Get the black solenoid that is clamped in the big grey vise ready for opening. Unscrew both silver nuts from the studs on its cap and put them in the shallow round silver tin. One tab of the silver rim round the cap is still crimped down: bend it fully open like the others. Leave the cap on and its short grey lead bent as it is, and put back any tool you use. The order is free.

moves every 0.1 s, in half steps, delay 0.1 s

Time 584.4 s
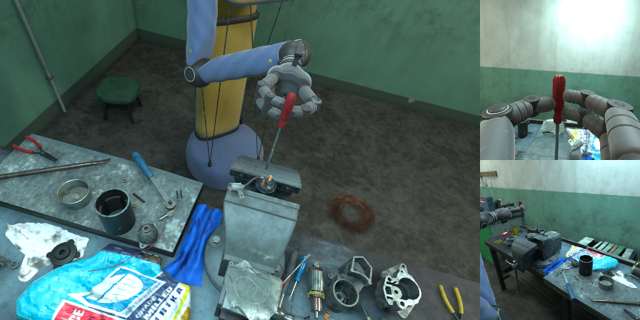C550 R539596369481497402402500519010t500481659i515513660m485514661e484664500

R506506508496500502500e497504516
R510516512492500502500e497510534
R509520516490500502500e495512540
R511518516490500502500e495510536
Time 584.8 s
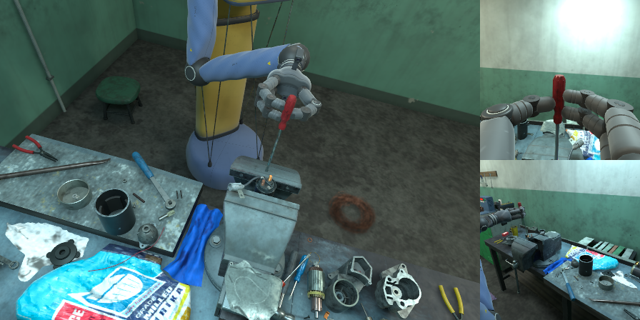C550 R541599370480493402402500520010t500481659i515513660m485514661e484665504

R510522512492500502500e489506526
R506522508494500502500
R504514504
R502508502
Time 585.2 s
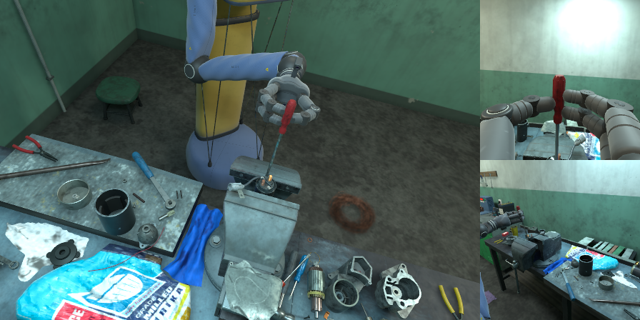C550 R542604372480488403402500520010t500481659i515513660m485514661e483666511

R500504500
R498500498
R498496498
R500496498
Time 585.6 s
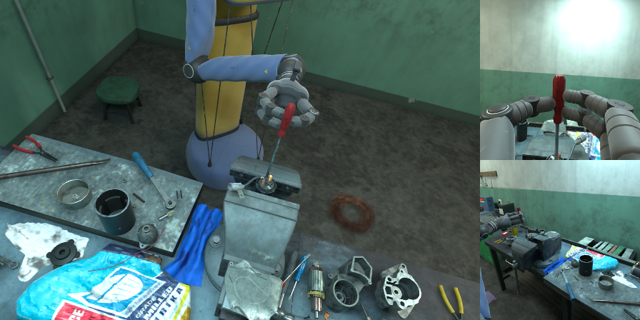C550 R542605371481488403402500520010t500481659i515514660m485514661e482666511

R500496500
hold
hold
R502498504498500500500
R502500504
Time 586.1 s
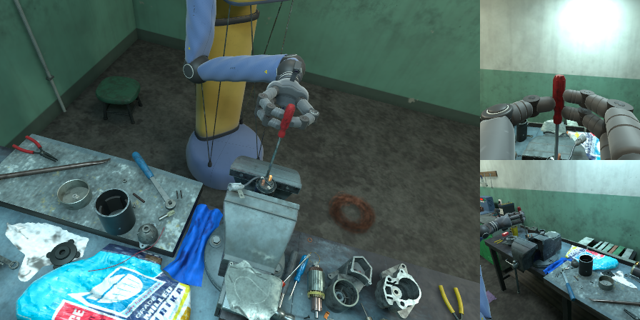C550 R542605371481488403402500520010t500481659i515513660m485514661e482666510

R500502502
R500502502
R500506502
R502496502
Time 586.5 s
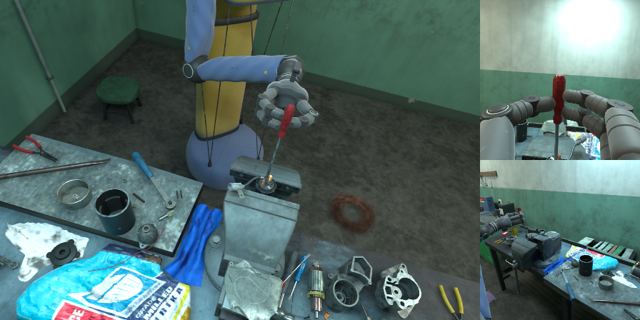C550 R542606371481488403402500520010t500481659i515513660m485514661e482666511

Rt500519487i500487493
hold
hold
hold
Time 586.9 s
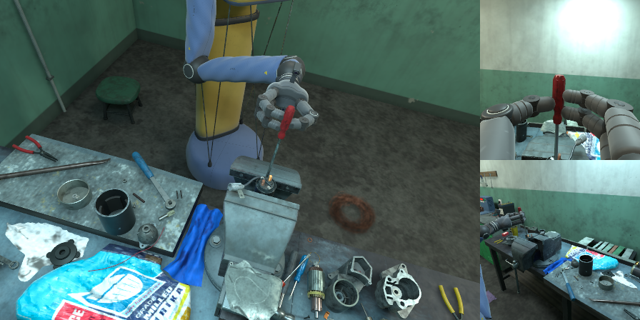C550 R542606370480488403402500520010t500481660i515513660m485513660e482666510

hold
R500494502504498498500
R498494496510498498500
R498494490512498498500
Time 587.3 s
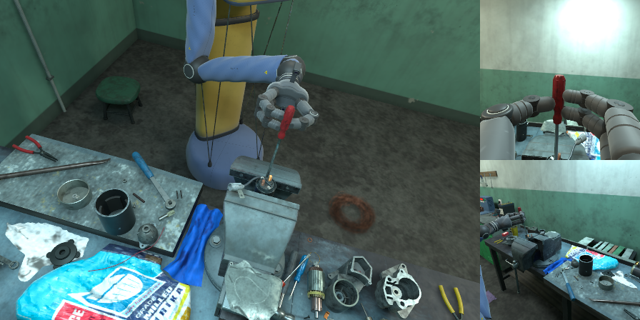C550 R541606370480490402402500520010t500481660i515513660m485513660e483666510

R498492486512498496500
R497492482512500496500
R495494476514500496500
R493494472514500498500t500518489i500486493m500485492
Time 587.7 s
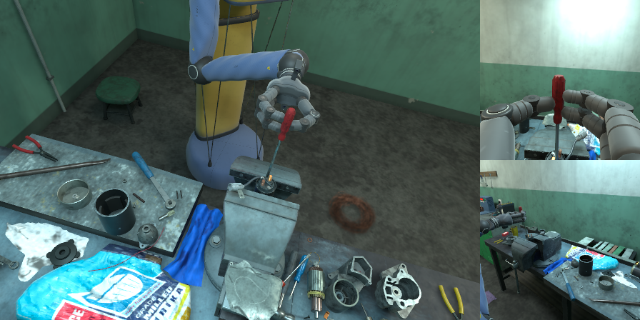C550 R541605368481499402402500519010t500481659i515513659m485513660e488666508

R491494470512500498500
R489494468510500498500
R489496466510500498500
R489496464510500498500
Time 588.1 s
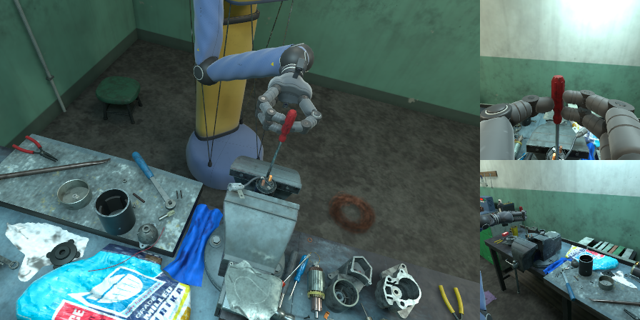C550 R541605366481507402402500519011t500480658i515513657m485513659e493665506

R489496464510502498500
R487498464508502498500
R491498466508500498500
R493500478508500498500
